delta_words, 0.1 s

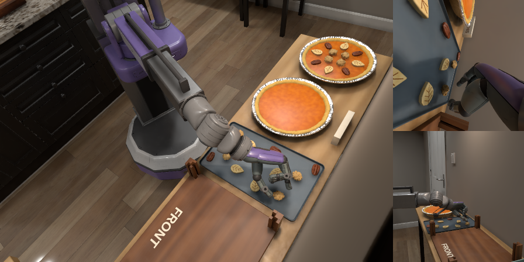R 103 659 272, 23 64 -73, 95 0 30, 19, tips 15 21 122, 15 73 123, 6 37 87, -8 31 78, -19 32 71. Base. Camera 1543, -14 80 58, 99 17 0

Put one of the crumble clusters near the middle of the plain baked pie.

R down 8 open 1t500500500i500500500m500499500r500500500l501500500 B500500500
